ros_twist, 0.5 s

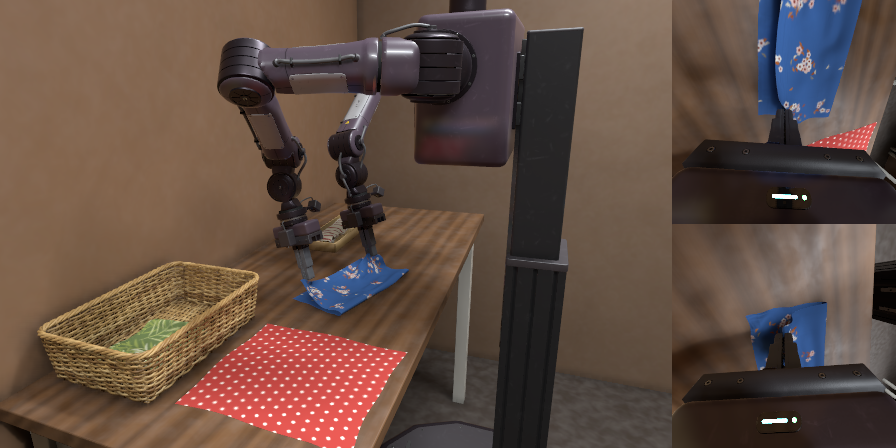R 288 -97 53, -27 7 -96, -92 25 28, 2. L 367 116 62, -27 7 -96, -93 26 28, 0. Base. Camera -113 1038 489, 39 -88 -29, -92 -40 -3

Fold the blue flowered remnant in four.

right_twist: {linear: {x: 0.005, y: -0.001, z: -0.006}, angular: {x: 0.00, y: 0.00, z: 0.00}}
right_gripper: {position: 0.003}
left_twist: {linear: {x: 0.006, y: -0.002, z: -0.006}, angular: {x: 0.00, y: 0.00, z: 0.00}}
left_gripper: {position: 0.000}
cmd_vel: {linear: {x: 0.000, y: 0.000}, angular: {z: 0.000}}
